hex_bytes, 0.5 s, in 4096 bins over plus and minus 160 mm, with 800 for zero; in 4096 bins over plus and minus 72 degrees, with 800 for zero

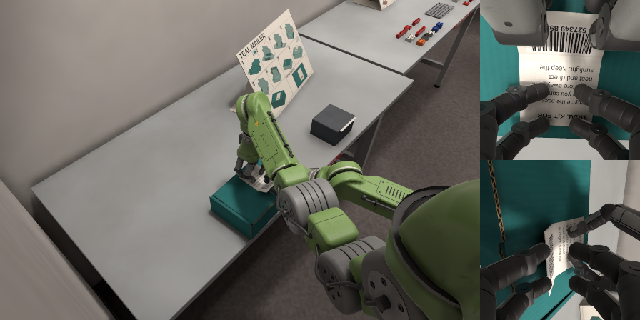R 82 781 638, -59 62 51, -47 -78 41, 17, tips 18 -16 146, 18 16 146, -18 16 147, -18 -16 146. L 19 806 695, -1 100 1, -64 0 -77, 22, tips 19 20 145, 18 -18 144, -18 -18 144, -18 18 144. Base. Camera 893, -2 73 68, 100 2 0

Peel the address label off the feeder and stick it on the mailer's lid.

7FB7F87F9805801801DE0800800800800800800800800800800800800800800800800800800C05800800800800800800800800800800800800800800800
